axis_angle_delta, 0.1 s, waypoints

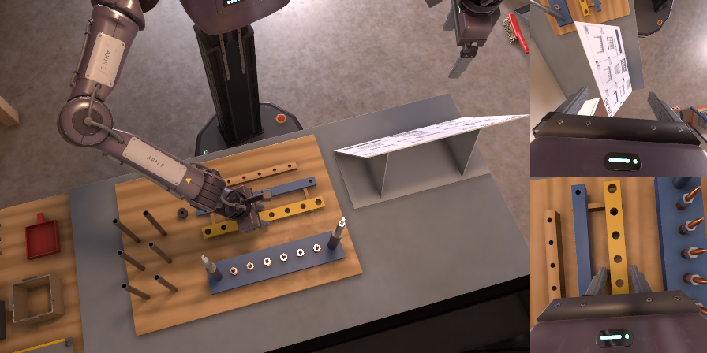R 475 -159 48, 9 42 -90, 98 -20 0, 43. L 464 299 475, 0 0 -100, -86 50 0, 110. Base. Camera 831 -284 1216, -36 15 -92, 45 89 -3

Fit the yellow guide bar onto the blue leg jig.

right position: 0.0 0.1 -1.3; rotation: 0.38 0.01 -0.93 0.5
left position: 0.0 0.0 0.0
base: 0.0 0.0 0.0
